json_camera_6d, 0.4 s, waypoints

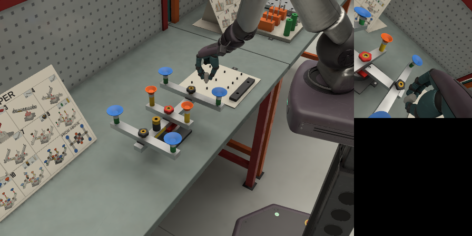R 105 -150 1286, 1 75 66, -86 -33 39, 10, tips 15 33 124, 24 58 126, 6 57 125, -10 43 56, -22 42 51. Base. Camera 909, 0 -76 -65
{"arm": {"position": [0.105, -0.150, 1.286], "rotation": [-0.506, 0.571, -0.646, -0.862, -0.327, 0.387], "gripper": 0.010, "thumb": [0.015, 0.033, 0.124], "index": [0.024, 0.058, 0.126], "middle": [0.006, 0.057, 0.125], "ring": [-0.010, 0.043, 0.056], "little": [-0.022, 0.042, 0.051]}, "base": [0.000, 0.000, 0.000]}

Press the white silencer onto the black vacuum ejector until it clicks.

{"arm": {"position": [-0.019, -0.085, 1.182], "rotation": [-0.310, 0.626, -0.716, -0.951, -0.201, 0.236], "gripper": 0.000, "thumb": [0.017, 0.045, 0.120], "index": [0.022, 0.051, 0.123], "middle": [0.006, 0.052, 0.122], "ring": [-0.010, 0.042, 0.056], "little": [-0.022, 0.042, 0.051]}, "base": [0.000, 0.000, 0.000]}
